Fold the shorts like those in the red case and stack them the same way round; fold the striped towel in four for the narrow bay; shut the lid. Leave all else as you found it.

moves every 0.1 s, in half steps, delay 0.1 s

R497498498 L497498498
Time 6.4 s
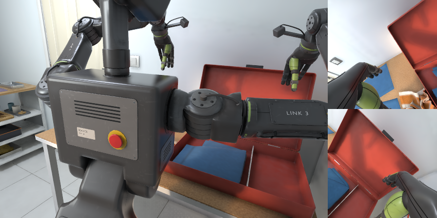C519 R614525418499600500532500595096t515488623i521606624m504606625r487607622l472604602e602528341 L505519467499600500469500405096t515512623i521394624m504394625r487393622l472396602e423487458

B499502500
B498509500
B496519500
B494528500
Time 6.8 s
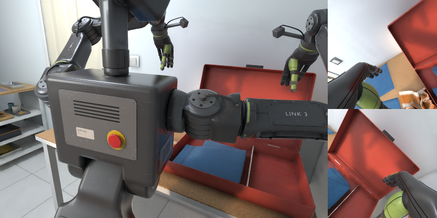C519 R613526418498600500532500595096t515488623i521606624m504606625r487607622l472604602e601528341 L503519467499600500468500405096t515512623i521394624m504394625r487393622l472396602e421487458

B492536500
R490492501 B490544500
B489551500
B488556500
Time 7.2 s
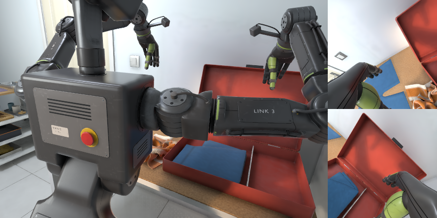C519 R594525421499600500532500595096t515488623i521606624m504606625r487607622l472604602e586527343 L485519470499600500469500405096t515512623i521394624m504394625r487393622l472396602e405487460

B486560500
B485564499
B485566499
B485567500
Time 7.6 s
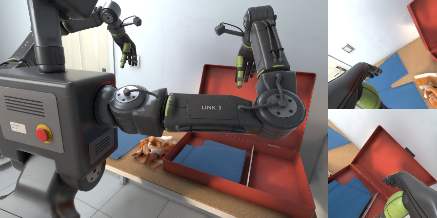C519 R567525423499600500532500595096t515488623i521606624m504606625r487607622l472604602e559527346 L458519472499600500468500405096t515512623i521394624m504394625r487393622l472396602e379487463

B485568500
B486565500
B487563500
B487559500
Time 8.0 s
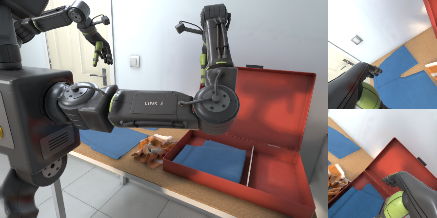C519 R537525426499600500532500595096t515488623i521606624m504606625r487607622l472604602e529527349 L428519475499600500468500405096t515512623i521394624m504394625r487393622l472396602e350487466

B488553500
B489547500
B491540500
B493532500
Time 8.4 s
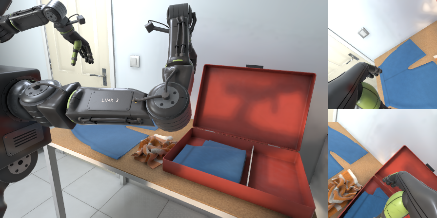C519 R514525429499600500532500595096t515488623i521606624m504606625r487607622l472604602e505528351 L405519478499600500468500405096t515512623i521394624m504394625r487393622l472396602e326487468

B495523500
B497514500
hold
hold
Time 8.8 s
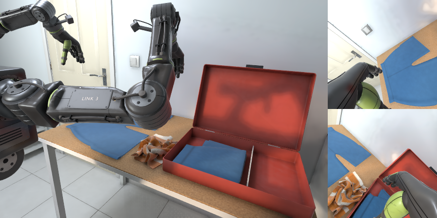C519 R505525430499600500532500595096t515488623i521606624m504606625r487607622l472604602e494528352 L396519479500600500468500405096t515512623i521394624m504394625r487393622l472396602e315487469

R503502499m500499500 L503500499r500501500 B500500500
R488510507 L493508507
R467520517t500501500r500498500l500499501 L480520520t500499500r500502500l500501501
R451534530501502498500t500506502i500497501m500499500 L469534532501502498500t500494502i500503501m500502500
